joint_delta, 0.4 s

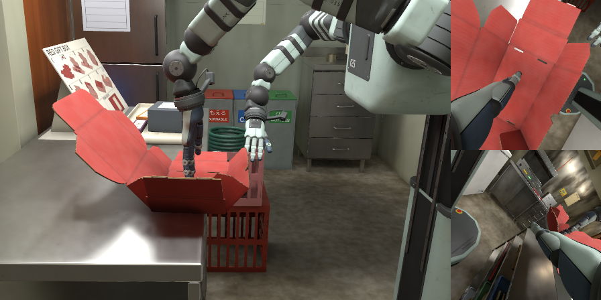R joints 101 85 37 114 26 -25 -147, 300 -279 825, 4 17 -99, 13 98 17, 25, tips 46 87 62, 22 121 82, 3 129 86, -15 122 82. L joints 118 -14 34 79 31 -53 -6, 411 -7 937, -77 21 -60, -58 16 80, 23, tips 47 -87 62, 23 -120 82, 4 -127 89, -15 -122 82. Torso joints 773. Base. Camera 426 907 1244, -3 -95 -31, -100 2 2

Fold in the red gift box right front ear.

R352456615501449492514501t500500501i500500500m500500500r500499500 L500500500500501501500499t500500500i500500500m500498497r499500500 B500500500
